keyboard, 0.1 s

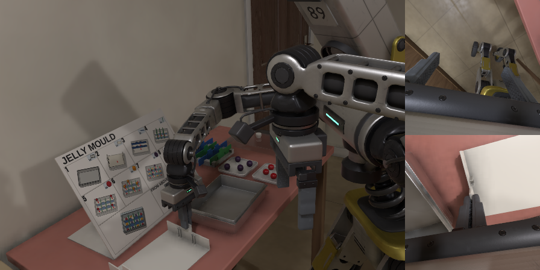R -94 590 827, 0 100 0, -64 0 -77, 2. L 117 332 508, 0 100 0, -7 0 100, 110. Base. Camera 647, -3 38 92, 100 8 0

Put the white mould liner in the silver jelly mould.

R> r7 x2
